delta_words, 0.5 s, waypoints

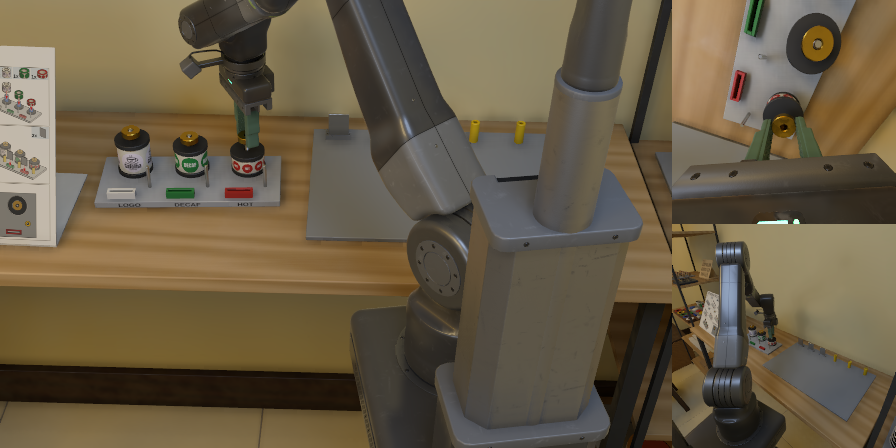R -136 895 1360, 0 100 1, -45 -1 89, 29. Base. Camera 975, 1 62 78, 100 -1 0

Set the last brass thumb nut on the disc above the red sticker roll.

R down 10 cw 6 close 29 B500500500
